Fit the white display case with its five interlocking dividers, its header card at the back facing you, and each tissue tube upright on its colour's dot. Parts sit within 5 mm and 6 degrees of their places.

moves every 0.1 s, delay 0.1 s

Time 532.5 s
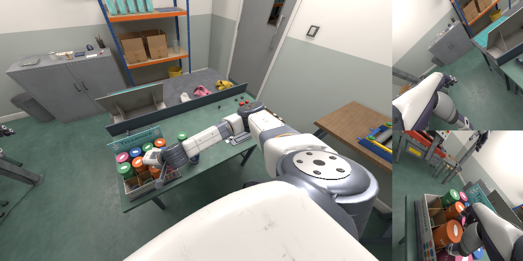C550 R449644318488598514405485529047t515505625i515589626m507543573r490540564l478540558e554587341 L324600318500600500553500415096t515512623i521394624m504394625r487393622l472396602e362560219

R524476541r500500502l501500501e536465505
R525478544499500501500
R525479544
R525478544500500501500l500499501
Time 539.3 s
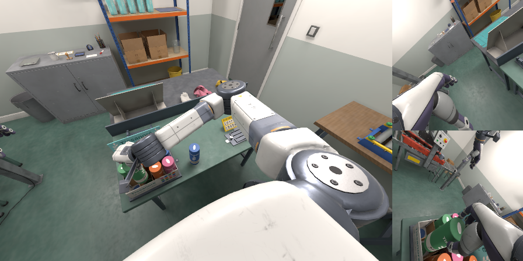C550 R432625308486598513405483528036t515511624i515579626m507545562r490543555l478541550e529574345 L324600318500600500553500415096t515512623i521394624m504394625r487393622l472396602e362560218

R500503501
hold
hold
hold
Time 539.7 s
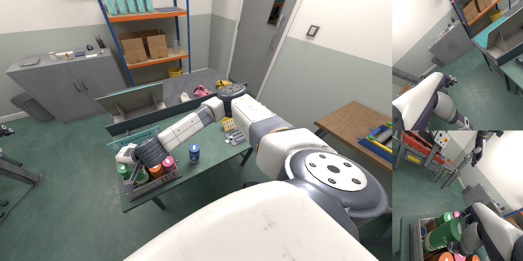C550 R432627308486598513405483528036t515511624i515579626m507545562r490543555l478541550e529575345 L324600318500600500553500415096t515512623i521394624m504394625r487393622l472396602e362560219

hold
R502505502500501500500
R503510504500501499500
R502515503
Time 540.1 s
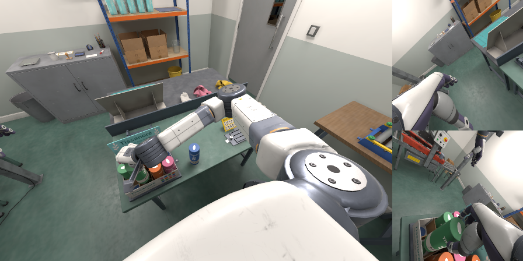C550 R433628309486598513406483528036t515511624i515579626m507545562r490543555l478541550e530576345 L324600318500600500553500415096t515512623i521394624m504394625r487393622l472396602e362560219

R500515502
R500511500
R500505500
R500501500
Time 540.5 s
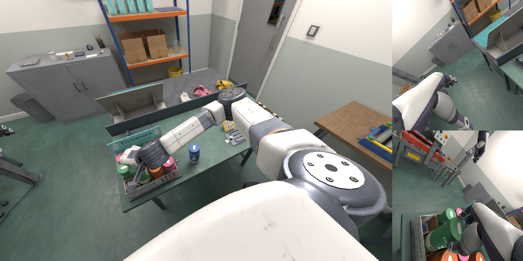C550 R433633309487598513406484528036t515511624i515579626m507545562r490543555l478541550e530579344 L324600318500600500553500415096t515512623i521394624m504394625r487393622l472396602e362560219

hold
hold
hold
R500512500e500505498
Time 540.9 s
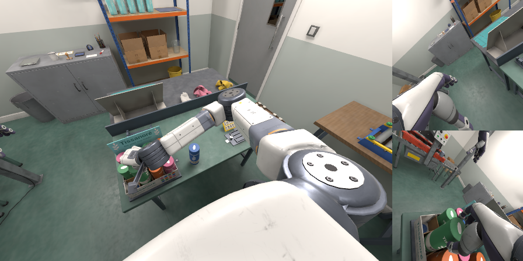C550 R433634309487598513406484528036t515511624i515579626m507545562r490543555l478541550e530579344 L324600318500600500553500415096t515512623i521394624m504394625r487393622l472396602e362560219

R500525500e500512496
R501535499e501519494
R501536500e501520493
R500530500
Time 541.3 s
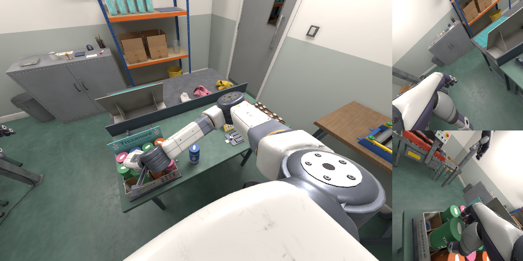C550 R433644309487598513406484529036t515511624i515579626m507545562r490543555l478541550e531585342 L324600318500600500553500415096t515512623i521394624m504394625r487393622l472396602e362560219

R500521500
R500511499
R500505500t501510499i500491499
Rt500503500i500497500
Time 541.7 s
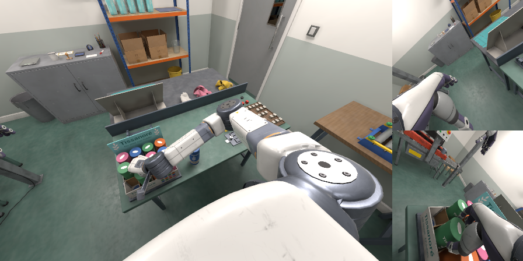C550 R433651309487598513406484528036t515511624i515579626m507545562r490543555l478541550e531589341 L324600318500600500553500415096t515512623i521394624m504394625r487393622l472396602e362560219

R500500500t500499500i500501500
Rt500497500i500503500
Rt500495500i500505500
hold
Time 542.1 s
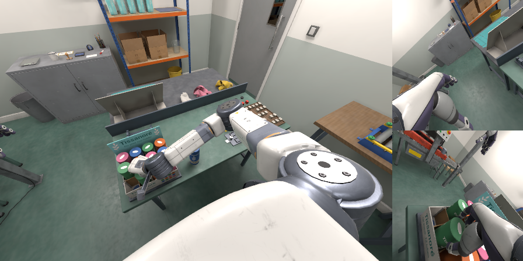C550 R433651309487598513406484528041t515508624i515583626m507545562r490543555l478541550e531589341 L324600318500600500553500415096t515512623i521394624m504394625r487393622l472396602e362560219

Rt500498500i500504500m500500501
Rt500501500m500499505r500499502l500499501
R500493500m500498507r500498506l501498505
R501481499m500498508r500498504l500499504
R509473504500499500500t500496500i501505500m500500506r500498507l501499506
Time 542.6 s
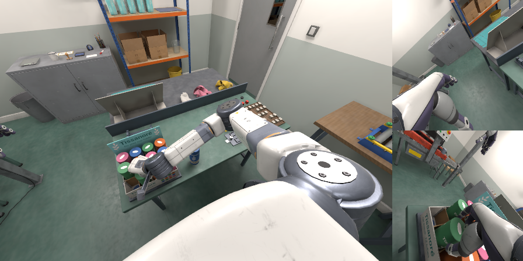C550 R433650309487598513406484529043t515507624i515586626m507543568r490542559l478540554e531587341 L324600318500600500553500415096t515512623i521394624m504394625r487393622l472396602e362560219

R524472512500498500500m500501504r500499505e526475511
R537476521500497500500i500504500r500500505l501499504e544471512
R544479525500496500500m500500502r500500502l500500502e555471508
R546482527500495500500e560471503
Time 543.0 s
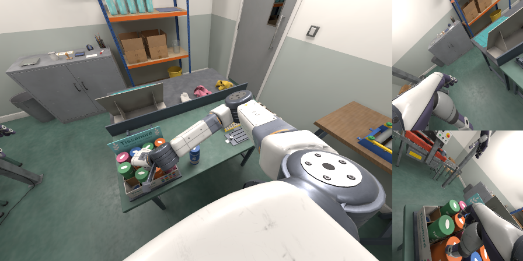C550 R443639315486598513405483526049t515503624i515591626m507544573r490540565l479539559e546577345 L324600318500600500553500415096t515512623i521394624m504394625r487393622l472396602e362560219

R545482527500495500500
R545482527500495500500
R545482527500496500500
R545482528500496500500
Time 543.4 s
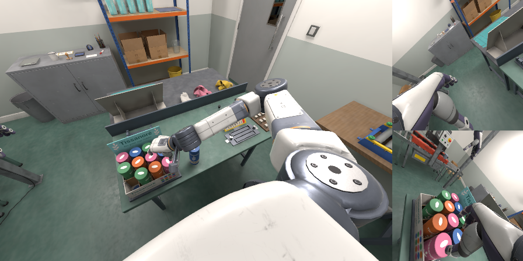C550 R462632325485598513403483519050t515503624i515592626m507543575r490540566l478539559e571566342 L324600318500600500553500415096t515512623i521394624m504394625r487393622l472396602e362560219

R545482527499495500500e553470477
R545482527499495500500e550471474
R545482528500496500500
R543489527500496500500
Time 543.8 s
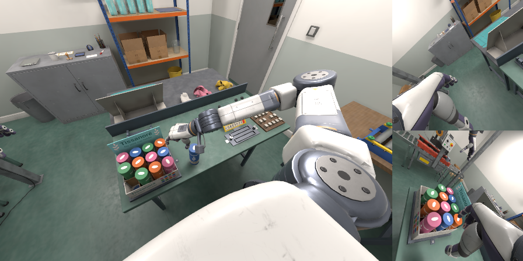C550 R480625336484598511402483513050t515503624i515592626m507543575r490540566l478539559e592555331 L324600318500600500553500415096t515512623i521394624m504394625r487393622l472396602e362560219

R540499525500496500500
R530518518
R516538509500498499500
R504546502
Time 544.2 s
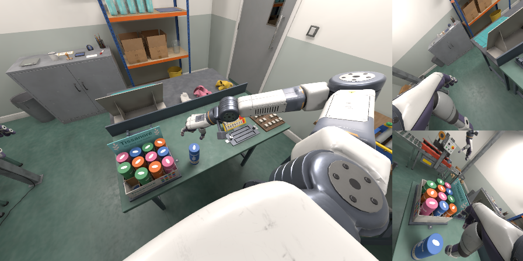C550 R494627345483598511402482509050t515503624i515592626m507543575r490540566l478539559e600555324 L324600318500600500553500415096t515512623i521394624m504394625r487393622l472396602e361560219

R499541500
R499526500
R500512500
hold
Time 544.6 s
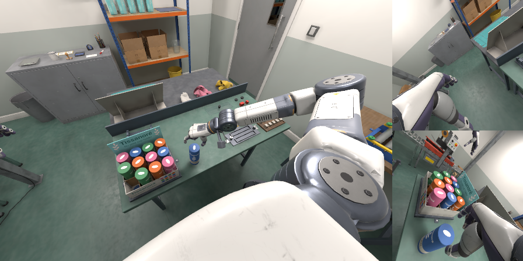C550 R494641345484598510402483508050t515503624i515592626m507543575r490540566l478539559e597558327 L324600318500600500553500415096t515512623i521394624m504394625r487393622l472396602e362560218

hold
hold
hold
R499511499
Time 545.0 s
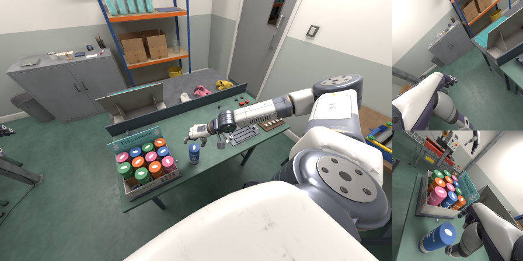C550 R494641345484598511402483508050t515503624i515592626m507543575r490540566l478539559e596558328 L324600318500600500553500415096t515512623i521394624m504394625r487393622l472396602e362560219

R499522498
R499528498499499500500
R500525500
R500516500
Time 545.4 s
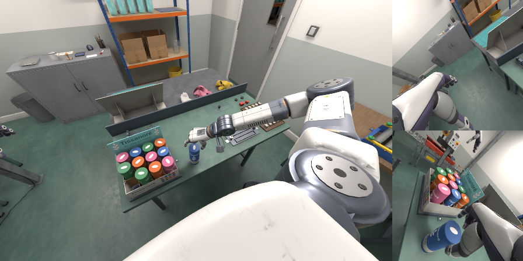C550 R494650344484598510402483508050t515503624i515592626m507543575r490540566l478539559e593562330 L324600318500600500553500415096t515512623i521394624m504394625r487393622l472396602e362560219

hold
hold
Rt500506500i500495500
Rt500512500i500489500
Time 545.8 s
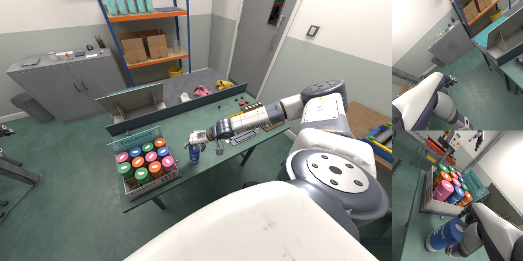C550 R494652344484598510402483507049t515503624i515591626m507543575r490540566l478539559e593564330 L324600318500600500553500415096t515512623i521394624m504394625r487393622l472396602e362560219

Ri500489500
Rt499500500i501500500
Rt500503500i500497500m500500499r500500499l501500499
R500500500t501508499i501492499m500500497r500500497l501500497
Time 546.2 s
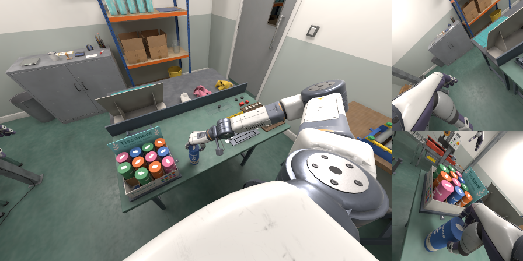C550 R494652344484598510402483507038t515510625i515584626m507543575r490540566l478539559e593564330 L324600318500600500553500415096t515512623i521394624m504394625r487393622l472396602e362560219

Rt501511499i501489499
Rt500510499m500500497r500500497l501500497
Rt500513499i500488499m500500497r500500497l501500498
Rm500500497l500500498
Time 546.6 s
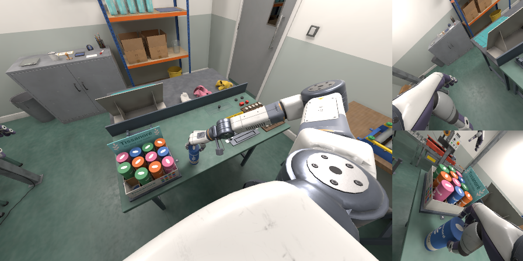C550 R494652344484598510402483508035t515513624i516581625m507543570r490540562l479539556e593564330 L324600318500600500553500415096t515512623i521394624m504394625r487393622l472396602e362560219

R500500500m500500497r500500497l500500498
Rm500500497l500500498
Rm500500497r500501497l500501498
hold
R500493500m500500497l500501498
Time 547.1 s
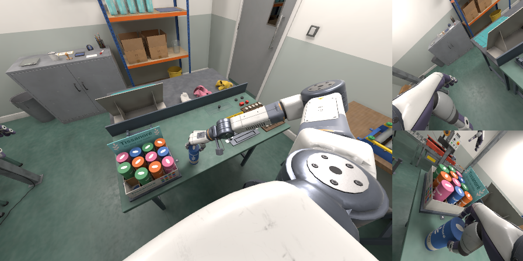C550 R494652344484598510402483507034t515513624i515581625m507544566r490541558l479540553e593564330 L324600318500600500553500415096t515512623i521394624m504394625r487393622l472396602e362560219

R500480500r500501499
R500464501
R500451500m500501499r499501499l500501499
R500444499e519487483
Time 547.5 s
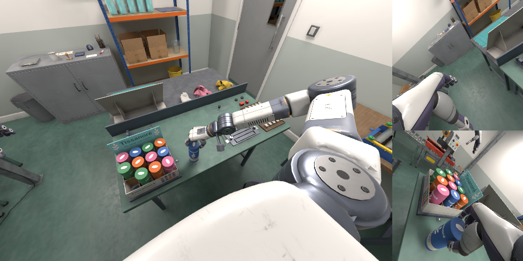C550 R494640345484598510402483508034t515513624i515581625m507544563r490542557l478541551e597557327 L324600318500600500553500415096t515512623i521394624m504394625r487393622l472396602e362560218

R500442498
R500442499i502488499r500501499
R499441501
R492448496500501500500
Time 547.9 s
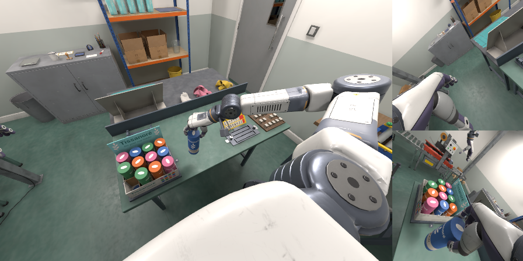C550 R494616344484598510402483507035t515513624i516581625m507544563r490542556l478542551e603554321 L324600318500600500553500415096t515512623i521394624m504394625r487393622l472396602e362560219

R480460488500502500500
R466475480500503500500
R455488475500503500500
R450497472500504500500e452488537
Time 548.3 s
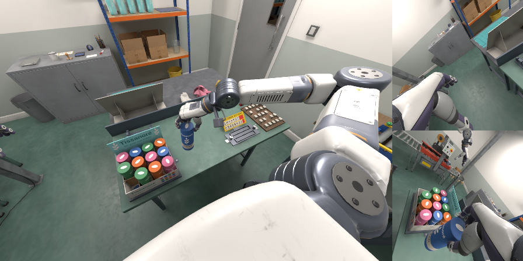C550 R482605338484598511402483511035t515513624i516581625m507544563r490543556l478542550e595551329 L324599318500600500553500415096t515512623i521394624m504394625r487393622l472396602e361560219

R449500471500504500500e445490537
R449500470500504501500e439495534
R449500470499504501500e433499529
R450500470499505501500e432501524
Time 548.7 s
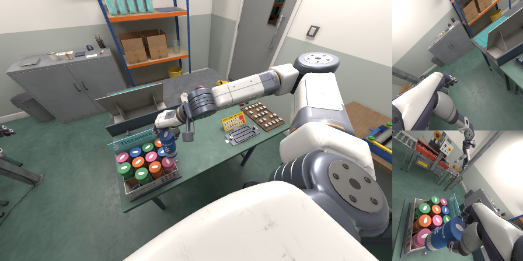C550 R462605326485598511403483516035t515513624i516581625m507544563r490543556l478542550e571549342 L324600318500600500553500415096t515512623i521394624m504394625r487393622l472396602e362560219

R450500471500505500500e427502518
R449499471500504500500e427502512
R450500470500504500500e426502505
R450499470500504501500e430503500
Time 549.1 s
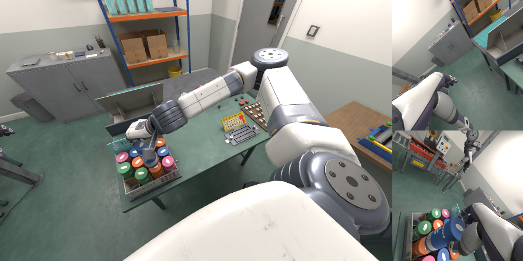C550 R442605315486598512404483522035t515513624i516581625m507544563r490543556l478542550e542548348 L324600318500600500553500415096t515512623i521394624m504394625r487393622l472396602e362560219

R450499470500504501500e431503494
R452505471500504500500e436506490
R456513474501503500500e442511486
R467526480501503500500e456519487 Le500499500
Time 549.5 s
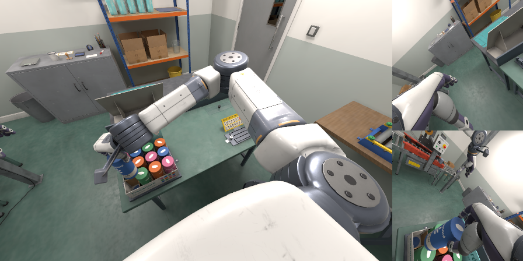C550 R423606303486598513405483527035t515513624i516581625m507544563r490543556l478542550e516550344 L324599318500600500553500415096t515512623i521394624m504394625r487393622l472396602e362560219

R483542490e476529492 Le500498500
R496548497e491531496
R502543501e499528498
R502527501
